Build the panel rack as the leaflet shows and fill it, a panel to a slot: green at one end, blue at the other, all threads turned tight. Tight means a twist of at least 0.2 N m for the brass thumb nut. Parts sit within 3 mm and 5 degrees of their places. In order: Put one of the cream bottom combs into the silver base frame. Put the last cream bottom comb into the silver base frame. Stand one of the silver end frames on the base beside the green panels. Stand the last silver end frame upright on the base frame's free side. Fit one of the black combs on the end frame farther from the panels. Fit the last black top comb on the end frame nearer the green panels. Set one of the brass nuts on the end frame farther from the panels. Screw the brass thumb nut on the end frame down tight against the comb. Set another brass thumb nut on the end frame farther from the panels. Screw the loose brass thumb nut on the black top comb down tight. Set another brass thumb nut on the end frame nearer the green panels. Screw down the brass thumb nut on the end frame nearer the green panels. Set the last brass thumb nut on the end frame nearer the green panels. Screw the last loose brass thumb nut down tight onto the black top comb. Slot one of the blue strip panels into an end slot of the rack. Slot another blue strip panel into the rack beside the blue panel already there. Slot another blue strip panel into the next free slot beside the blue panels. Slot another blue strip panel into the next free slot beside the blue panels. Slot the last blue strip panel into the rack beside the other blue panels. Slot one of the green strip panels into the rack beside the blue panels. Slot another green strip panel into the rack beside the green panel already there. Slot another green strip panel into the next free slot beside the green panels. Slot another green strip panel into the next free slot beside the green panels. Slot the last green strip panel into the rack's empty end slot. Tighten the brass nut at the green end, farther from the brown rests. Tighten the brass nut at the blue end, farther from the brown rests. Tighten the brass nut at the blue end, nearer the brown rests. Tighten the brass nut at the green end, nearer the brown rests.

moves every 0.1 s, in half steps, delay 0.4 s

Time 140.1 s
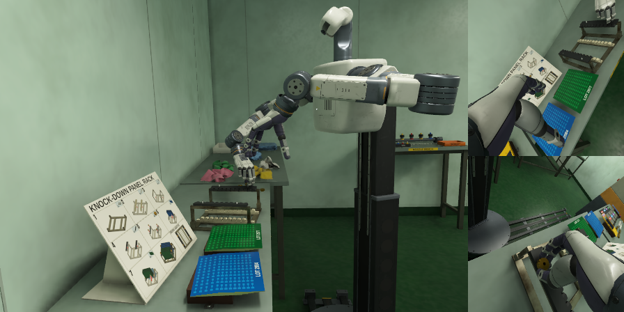C509 R512591636500600501532501405018t515530624i524563625m506563625r490541558l479540553e545512718 L525536500500600501581500441096t515512623i521394624m504394625r487393622l472396602e620497458

R500500500500562500500t501514496r499501499
R500502500500564500500t501513497i499493498
R500502500500570500500t502512497m500494498
R500500500500578500500t502511497i499494498m500495498
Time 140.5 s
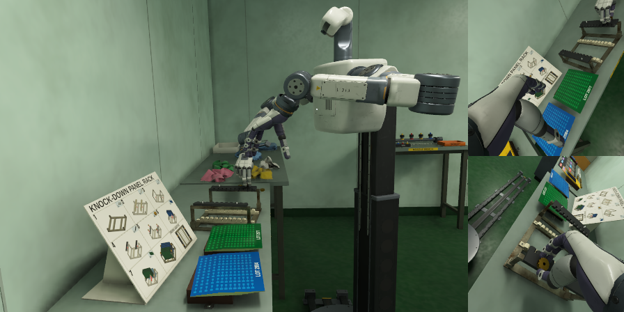C509 R513591636500600501474501404019t515529624i524563625m506563625r490542557l478541551e552507724 L525536500500600500581500441096t515512623i521394624m504394625r487393622l472396602e620497458

R498500499502594501500i499495498
R497502501502608501500t502511497e502582465
R497500501500620500500t502512497i499494498
R497500501500622500500t502516496i498492498m500493498
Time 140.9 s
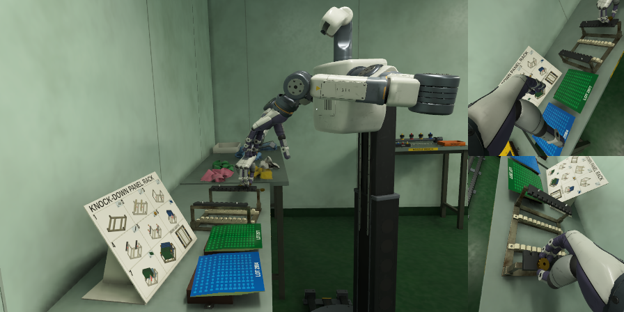C509 R513591636501600500435501424019t514529624i524563625m506563625r490543556l478542551e556510725 L525536500500600500581500441096t515512623i521394624m504394625r487393622l472396602e620497458

R497500501502622501500t503519494i498491497m500492497
R500500500503622499500e490614394
R500500500503588499500t502517495i499493498m500494498
R500500500503542499500t502516495
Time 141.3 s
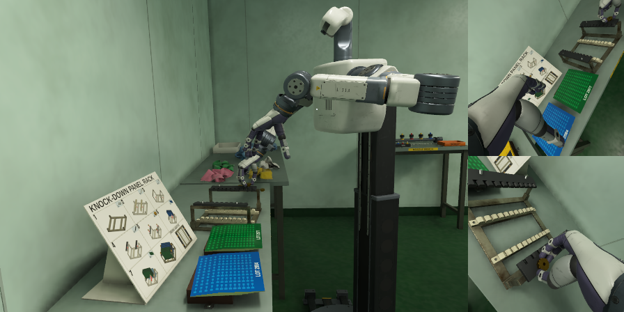C509 R513591636501600499401501485019t514528624i524563625m506563625r490543556l478542551e558525720 L525536500500600500581500441096t515512623i521394624m504394625r487393622l472396602e620497458

Rt502515496i499493498m500494498
Rt502514496i499494498m500495498
R500500500501500498500t502513496
Rt502512497
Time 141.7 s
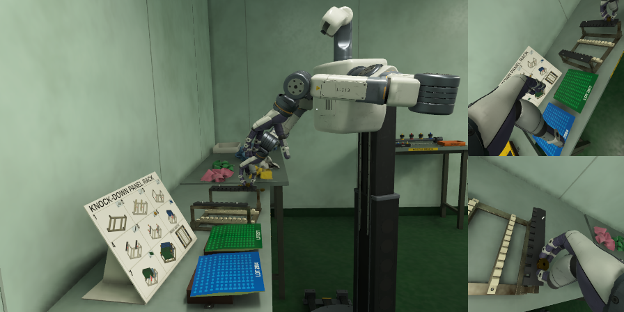C509 R512591636500600499418501557019t515529624i524562625m506563625r490543556l478542551e557545702 L525536500500600500581500441096t515512623i521394624m504394625r487393622l472396602e620497458

Rt502513497
R500500500500498500500t501508498i499496499m500497499
R500500500500494500500t500502500i500499500m500499500
R500500500500476500500t500499500i500502500m500502500
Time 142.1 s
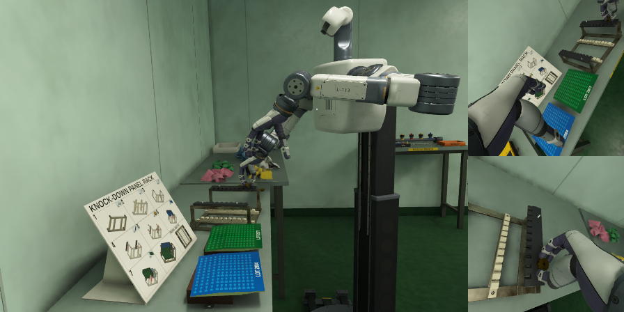C509 R513591636500600499421500561019t515529624i524563625m506563625r490543556l478542551e557547701 L525536501500600500581500441096t515512623i521394624m504394625r487393622l472396602e620497458

R498500499500434500500t500497500i500504500m500504500
R499500502500396500500t500494500i500507500m500508500r500500501l500500501
R501498503500378500500r500499504l500498504e504378600
R502498501498374499500l500499503
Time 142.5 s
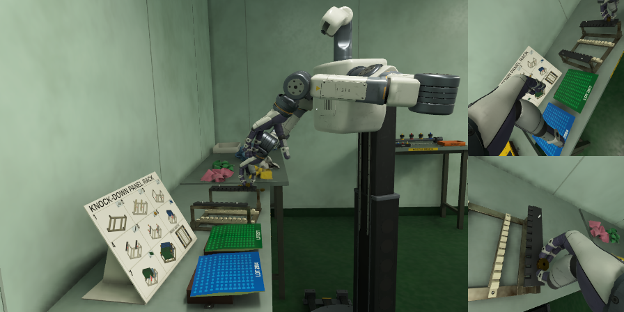C509 R512591636500600500420500560020t515528624i524563625m506563626r490543556l478542551e557546701 L525536500500600500581500441096t515512623i521394624m504394625r487393622l472396602e620497458

R503498499498380499500t501500500i499501500m500501500r500498506l501499504
R501498498498388499500t500501500r500500504
R501498498497404501500t500501500r500500504l501498504
R497498501497416501500r500500502
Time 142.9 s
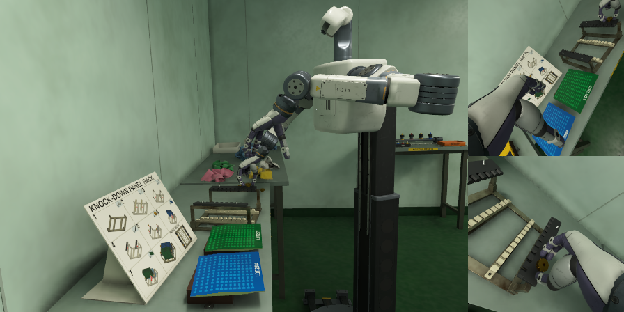C509 R512591636500600501400500504032t515522625i524569625m506570626r490542557l478541552e557531716 L525536500500600501581500441096t515512623i521394624m504394625r487393622l472396602e620497458

R497498501497426501500r500500502l501499503
R497498501498432499500r500500502l500500502
R497498501498434499500
R497498501498434499500r500499501
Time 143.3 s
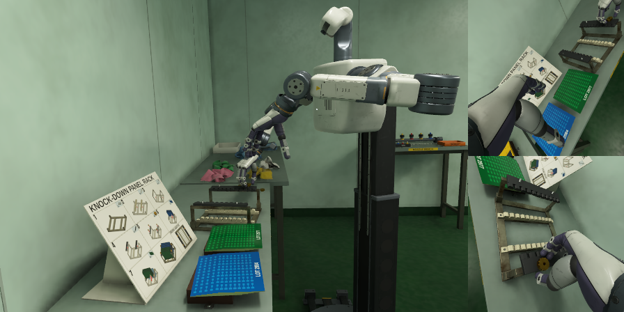C509 R513591636501600501425501434033t515522625i523570625m506571626r490541563l478540557e557513725 L525536500500600500581500441096t515512623i521394624m504394625r487393622l472396602e620497458

R500500500500432500500
R502500497500424500500
R502500497498414499500
R501498498498396499500
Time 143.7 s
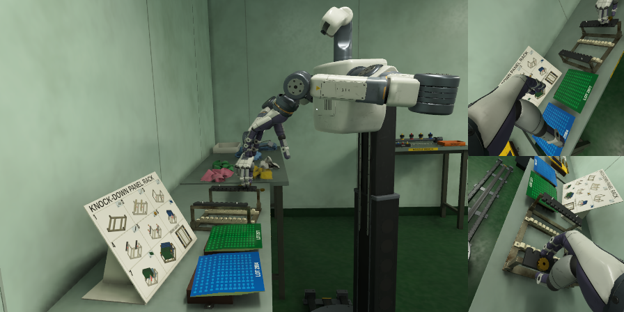C509 R512591636500600501466501406033t515522625i523570625m506571626r490541566l478539560e553507725 L525536501500600500581500441096t515512623i521394624m504394625r487393622l472396602e620497458

R501500498498384499500e436530442
R498500499498376499500
R498500499500372500500
R500502500502372501500
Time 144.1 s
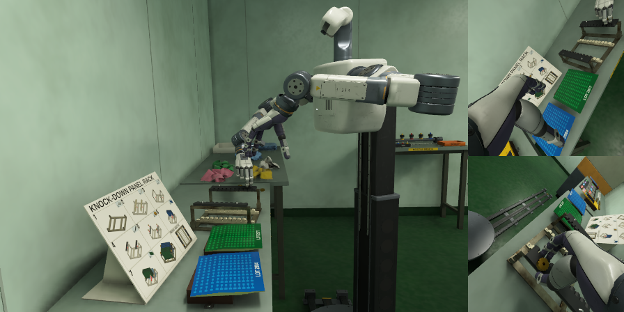C509 R513591636500600501517501401033t515522625i523570625m506571626r490540566l478539560e547510721 L525536500500600500581500441096t515512623i521394624m504394625r487393622l472396602e620497458

R502502501502374501500e438512421
R502502501502376501500
R499502502502388501500
R499502502503430499500
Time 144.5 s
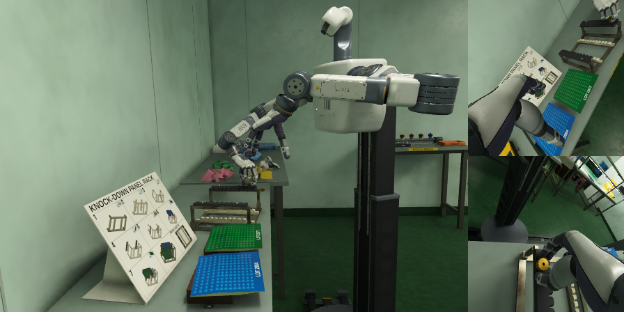C509 R513591636500600499584500446033t515522625i523570625m506571626r490540566l478539560e534516708 L525536500500600500581500441096t515512623i521394624m504394625r487393622l472396602e620497458

hold
hold
hold
hold
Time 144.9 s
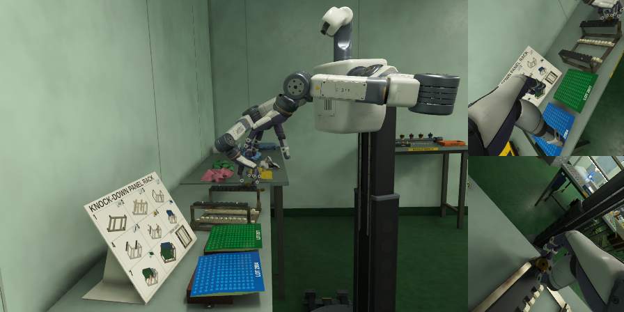C509 R513591636500600499596501526033t515522625i523570625m506571626r490540566l478539560e524518694 L525536500500600500581500441096t515512623i521394624m504394625r487393622l472396602e620497458

Rt500506500i500495500m500494500
R498500499500498500500
Rt500506500i500495500m500494500
R500500500500506500500t500504499i500498500m500498499
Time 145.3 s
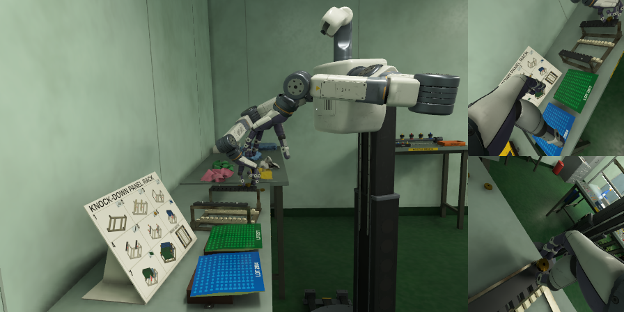C509 R513591636500600500593500538033t515522625i523570625m506571626r490540566l478539560e523518692 L525536501500600500581500441096t515512623i521394624m504394625r487393622l472396602e620497458

R502500501500530500500t502518494i499492497m500492496r500500498l501500498
R502500501500560500500t504533486i498484494m500485493r500500497e519498530
R502500501500590500500t505538481i497481492m499482491r500500497l501501497
R500500500499608502500t505539480i497480492m499482491r500500497
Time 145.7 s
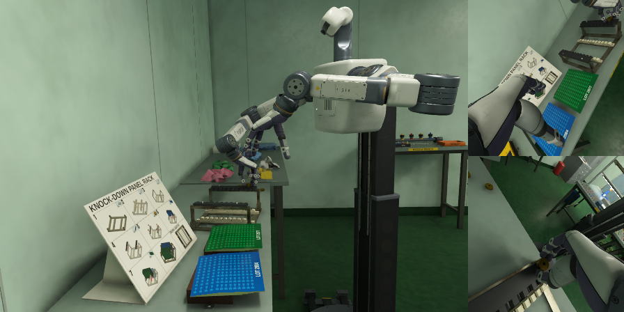C509 R512591636500600500592500538023t515527625i523566625m506566626r490540566l478539560e523518692 L525536500500600500581500441096t515512623i521394624m504394625r487393622l472396602e620497458

R503500499499618502500i497479492m499481491r500500497l501500497e554488573
R503500499500622500500t505536482m500482492r500500497l500500498
R503500499500624500500t504533485i497482494m501484494r500500497l500500498
R501500498500622500500t503529488i497485495m501487495r500501497l500500498
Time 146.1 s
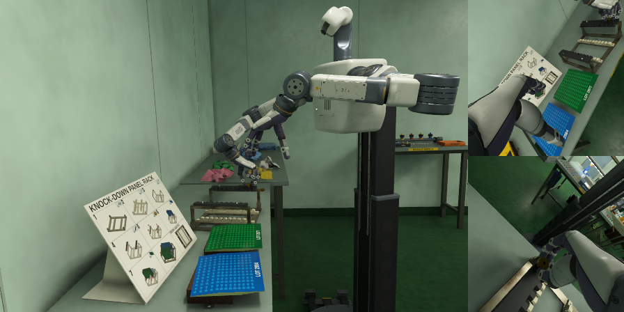C509 R512591636500600500600500503018t515531623i524564625m506564624r490540564l479539557e526518697 L524536500500600500581500441096t515512623i521394624m504394625r487393622l472396602e620497458

R500500500499616502500t502524491i498488496m501489496l500501498e564464563
R500500500499612502500t501518494i498490497m500491497r500501498l500501498
R500500500499598502500t501514496i499492498m500493498r500501498l500501498
R500500500499582502500t501512497i499493498m500494498
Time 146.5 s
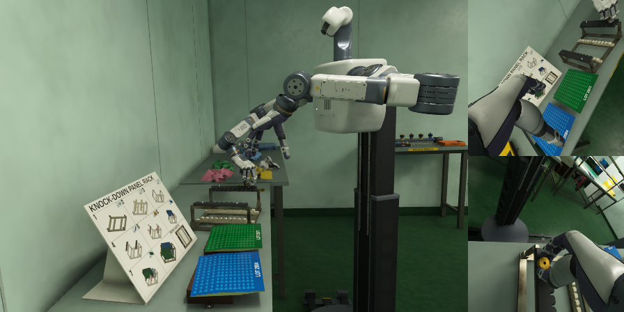C509 R512591636500600501570501428017t515531624i524564625m505563624r490540560l479540554e538515711 L525536501500600500581500441096t515512623i521394624m504394625r487393622l472396602e620497458

R498502499499570502500t501513496r500501499l500501499
R498502499498564499500t501516495i498491497m500493497r500501499
R499500502498564499500t501518494i498490497m500491496r500501499
R499500502500564500500t502522492i498488496m500489496
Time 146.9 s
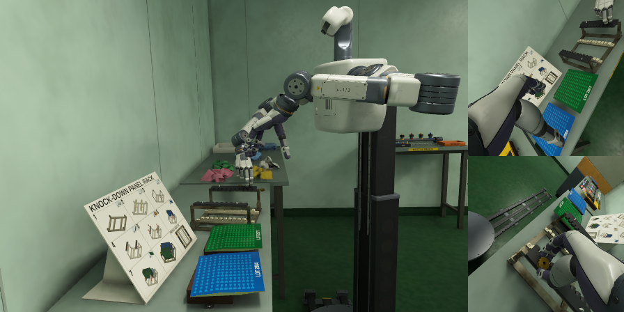C509 R513591636500600501501501400019t515531624i524564625m506564625r490541557l478541552e549508722 L525536500500600501581501441096t515512623i521394624m504394625r487393622l472396602e620497458

R498502499502568501500t503525491i497487496r499501500
R498502499500576500500m499489495
R497500501499590502500t503524491
R497500501502606501500i498488496m500489496e502574472
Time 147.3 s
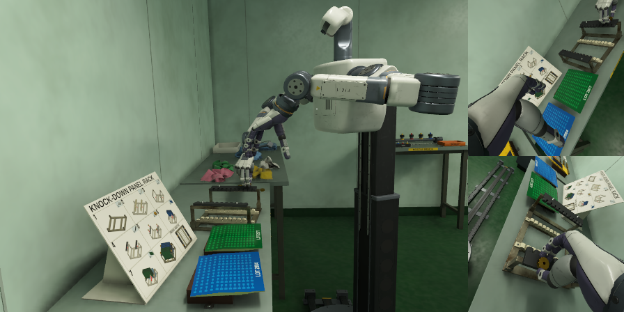C509 R513591636501600500456501410018t515530624i524564625m506564625r490542556l478542551e554507725 L525536500500600500581500441096t515512623i521394624m504394625r487393622l472396602e620497458

R496500499502616501500t502523491m500490496
R494500501502620501500
R496500502502624501500t502522492i498489496m500491496e489618413
R497500501502622501500
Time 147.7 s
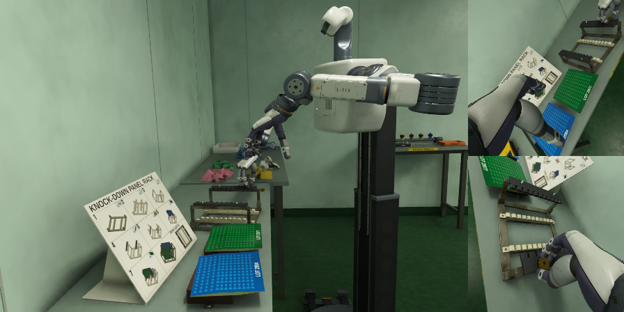C509 R513591636501600500417501444018t515530624i523564625m506563624r490543556l478542551e557514724 L525536500500600500581500441096t515512623i521394624m504394625r487393622l472396602e620497458

R497500501503596499500
R498500499503552499500
hold
Rt503524492
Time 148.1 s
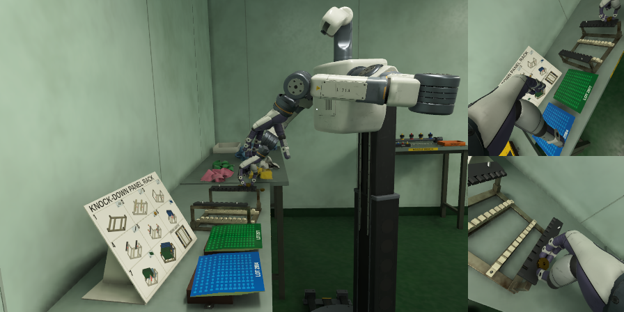C509 R513591636501600499402501522018t515530624i524563625m506563624r489543556l478542551e556535712 L525536500500600500581500441096t515512623i521394624m504394625r487393622l472396602e620497458

hold
Rt503518495i499492498m500493498
R497500501500494500500t501506498i499497499m500498499
R497500501500482500500t500499500i500501500m500501500
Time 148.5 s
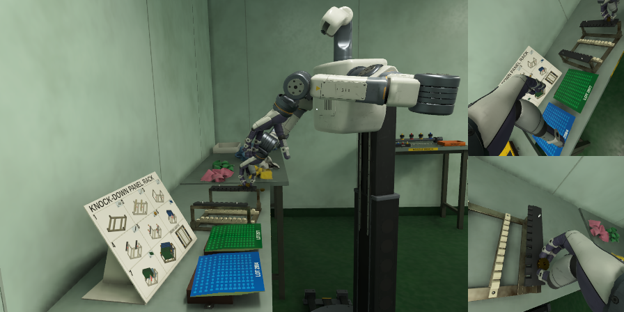C509 R513591636500600500421500561018t514530624i524563625m506563624r489543556l478542551e556546701 L525536500500600500581500441096t515512623i521394624m504394625r487393622l472396602e620497458

R497500501500442500500t500497500i500503500m500503500e496446555
R497500501500402500500t500496500i500505500m500505500
R501500503501380498500t500495500i500505500m500506500r500498503l501498504
R503498502499374497500t500496500i500504501r501497504l500499503
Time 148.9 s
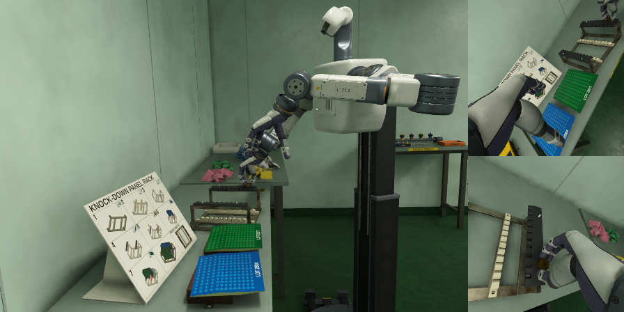C509 R513591636500600500420500560019t515529624i524563625m506563625r489543556l478542551e556546701 L525536500500600500581500441096t515512623i521394624m504394625r487393622l472396602e620497458

R503498499498376499500t500498500r500498506l501498505
R503498499498384499500t501500500l500500503
R501498498498400499500t500501500i500501500l500500503
R500498500497414501500r500500502l500500502
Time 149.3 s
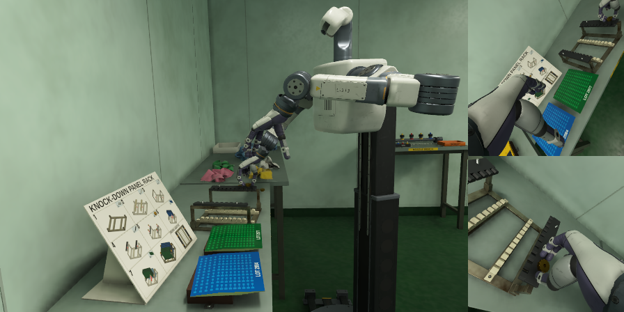C509 R512591636500600501400500509030t515523624i524568625m506568625r490542557l478541552e556531715 L525536500500600501581500441096t515512623i521394624m504394625r487393622l472396602e620497458

R500498500496426499500r500500502
R499498502497434501500m500500501r500500502l501500501
R497498501498438499500r500500502l501500501e471474492
R500500500500438500500
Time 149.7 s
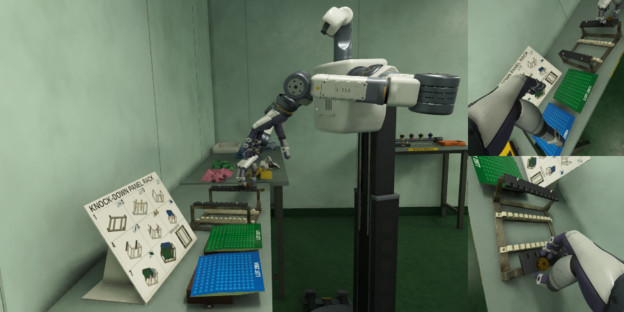C509 R513591636501600502424502435033t515522624i524570626m506571625r490540563l478540557e557513725 L525536500500600500581500441096t515512623i521394624m504394625r487393622l472396602e620497458

R498500499500434500500l500500501
R501502498498426499500
R501500498498418499500
R501498498498402499500
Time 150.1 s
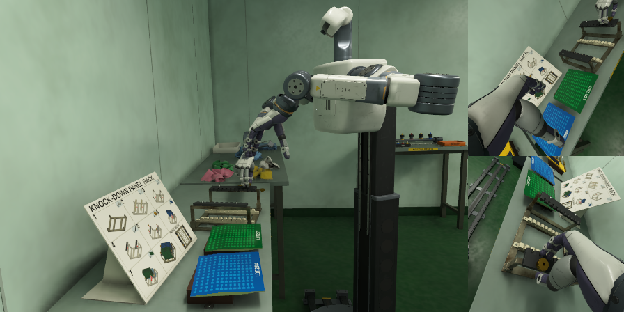C509 R513591636500600501462501407033t515523624i524571626m506571626r490540565l479540558e553506725 L525536501500600500581500441096t515512623i521394624m504394625r487393622l472396602e620497458

R501500498500384500500
R499500497498376499500e430530433
R501500498500372500500
R500500500500372500500
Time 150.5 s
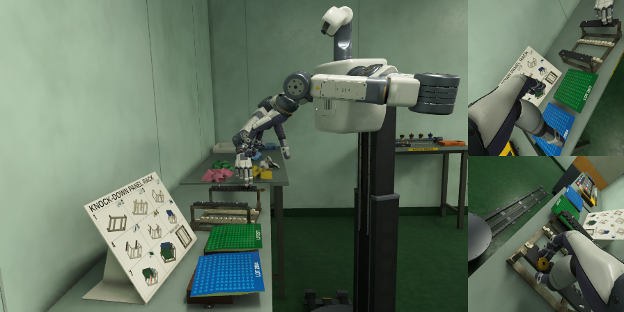C509 R512591636500600501511501401033t515523624i524571626m506571626r490540566l478540559e547507721 L525536500500600500581500441096t515512623i521394624m504394625r487393622l472396602e620497458

R500502500502372501500e434512419
R499502502503374499500e438498421
R499502502503378499500
R499502502503418499500
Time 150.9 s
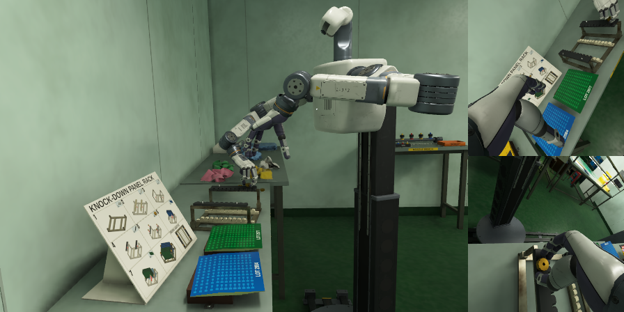C509 R513591636499600500580500440033t515523624i524571626m506571626r490540566l478540559e534513709 L525536500500600500581500441096t515512623i521394624m504394625r487393622l472396602e620497458

R500502500502462501500
hold
hold
hold
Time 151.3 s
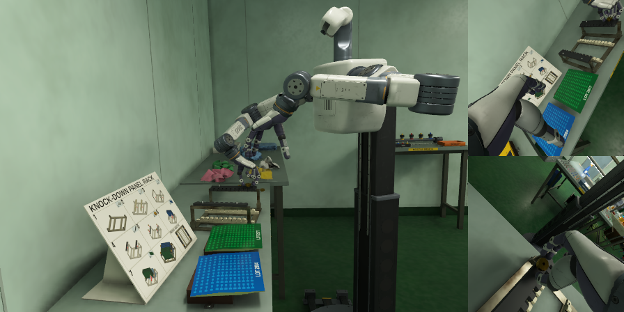C509 R512591636500600499598500522033t515523624i524571626m506571626r490540566l478540559e523515694 L525536500500600500581500441096t515512623i521394624m504394625r487393622l472396602e620497458

R500500500t500505500i500494500m500494500
R500500500500498500500
Rt500505500i500494500m500494500
R502500501500506500500t500504500i500496500m500496500
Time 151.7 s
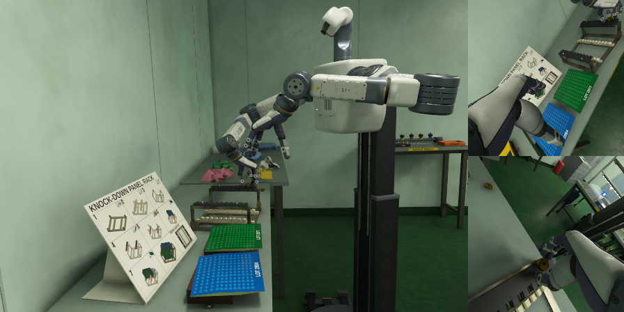C509 R513591636500600500593500538033t515523624i524571626m506571626r490540566l478540559e521515691 L525536501500600500581500441096t515512623i521394624m504394625r487393622l472396602e620497458

R500500500500532500500t501508498i499496499m500496498e505494513
R500500500500560500500t502524492i498488496m499489495r500500498l501500498
R500500500500590500500t505536484i497482493m499483491r500500497
R502500501500610500500t504531487i498484494m499485493l501500497
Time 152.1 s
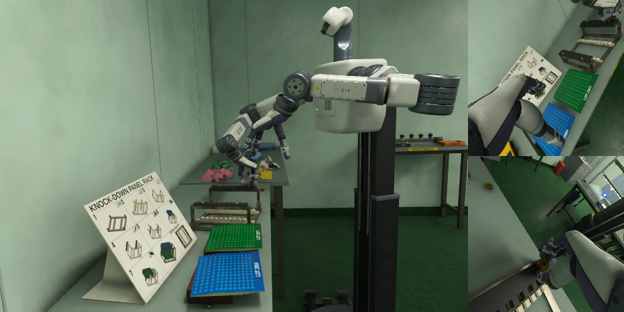C509 R513591636500600500592500538023t515527624i524565626m506565626r490540566l478540559e521515691 L525536500500600500581500441096t515512623i521394624m504394625r487393622l472396602e620497458

R502500501500620500500t504530488r500500497
R503500499500622500500t503527490i497485495m500486495r500500497l501500498e562484576
R503500499500622500500t503523492i497488496m501488496l500500498
R500500500500620500500t502519494i498490497m501490497r500500497l500500498
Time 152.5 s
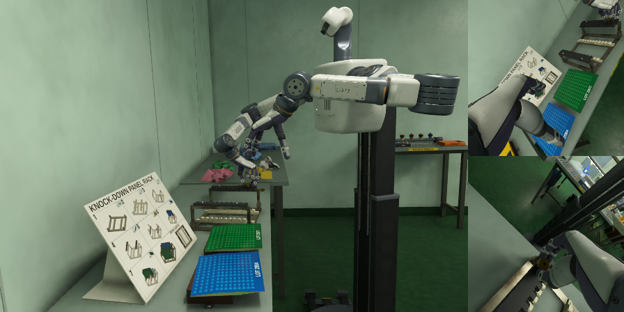C509 R512591636500600500600500502018t515530624i524563625m506563625r490540564l479540558e525514697 L525536500500600500581500441096t515512623i521394624m504394625r487393622l472396602e620497458

R500500500499614502500t502514496i498492498m500492497l500500498
R500500500499606502500t501509498i499495499m500495498r500501497l500501498e554464552
R500500500499592502500t501506499i499496499m500496499l500501498
R500500500499578502500
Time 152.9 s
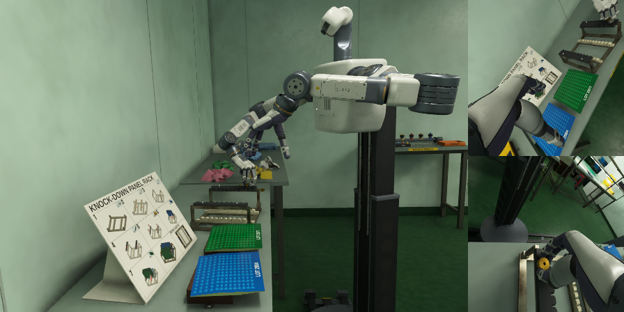C509 R512591636500600501569501427018t515530624i524563625m506563625r490540561l479540555e536512711 L525536501500600500581500441096t515512623i521394624m504394625r487393622l472396602e620497458

R500502500499570502500m500497499r500502499l500501499
R500500500500564500500t501506498i499497499l500501500
R500500500498560499500r500501501
R500502500498562499500t501507498l501500501
